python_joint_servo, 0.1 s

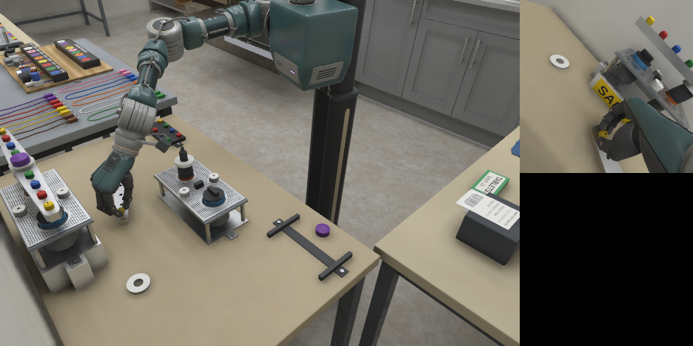R joints 87 1 -104 65 63 -48 50, 652 174 837, 3 -1 -100, 88 47 2, 10, tips 14 34 124, 23 59 125, 6 59 125, -10 42 60, -21 40 54. Torso joints 627. Base. Camera 666 937 1458, -36 -71 -60, -89 46 -1
arm.servo_j([1.526, 0.022, -1.815, 1.128, 1.108, -0.843, 0.865])
arm.gripper.move(0.010)
arm.move_thumb(0.014, 0.034, 0.124)
arm.move_index(0.023, 0.059, 0.125)
arm.move_middle(0.006, 0.059, 0.125)
arm.move_ring(-0.010, 0.042, 0.060)
arm.move_little(-0.021, 0.040, 0.054)
torso.move(0.627)
base.move(0.000, 0.000, 0.000)

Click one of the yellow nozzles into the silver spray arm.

arm.servo_j([1.517, 0.018, -1.794, 1.094, 1.166, -0.845, 0.810])
arm.gripper.move(0.000)
arm.move_thumb(0.014, 0.037, 0.123)
arm.move_index(0.023, 0.058, 0.125)
arm.move_middle(0.006, 0.056, 0.123)
arm.move_ring(-0.010, 0.042, 0.059)
arm.move_little(-0.022, 0.040, 0.054)
